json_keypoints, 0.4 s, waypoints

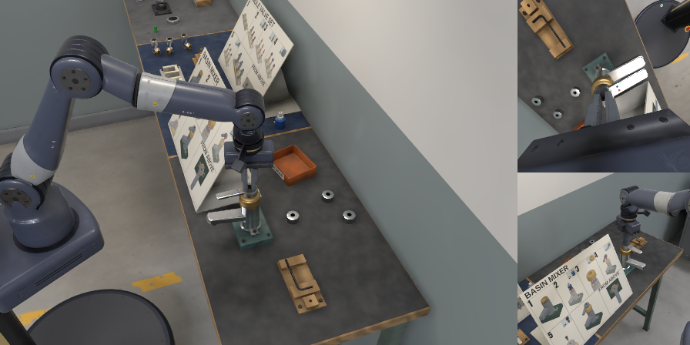R 447 -362 1055, 0 1 -100, -74 67 1, 9. Base. Camera -115 -950 1870, 51 51 -69, 70 -72 -1
{"arm": {"points": [447.0, -363.2, 1174.7, 457.9, -371.7, 1054.6, 436.6, -352.3, 1054.7]}, "base": [0.0, 0.0, 0.000]}

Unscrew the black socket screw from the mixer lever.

{"arm": {"points": [446.3, -362.9, 1176.1, 456.6, -360.7, 1056.1, 436.8, -364.0, 1056.0]}}
